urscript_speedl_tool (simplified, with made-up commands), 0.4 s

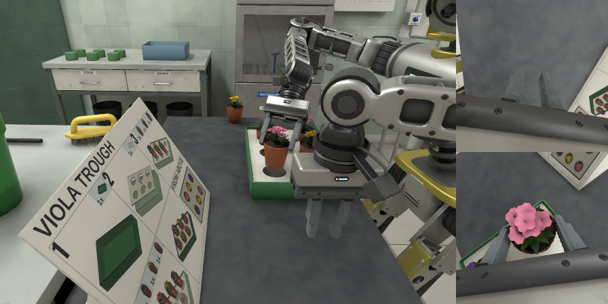R 128 335 672, -31 71 -63, -89 1 45, 66. L 149 315 340, 0 100 0, -100 0 0, 25. Base. Camera 466, 0 47 88, 100 -1 0

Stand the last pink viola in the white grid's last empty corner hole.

right: speedl(in_tool([-0.085, 0.001, 0.084, 0.00, 0.00, 0.00]), a=5)
right: rq_move(107)
left: speedl(in_tool([0.000, 0.000, 0.000, 0.00, 0.00, 0.00]), a=5)
left: rq_move(197)
set_base([0.000, 0.000, 0.000])
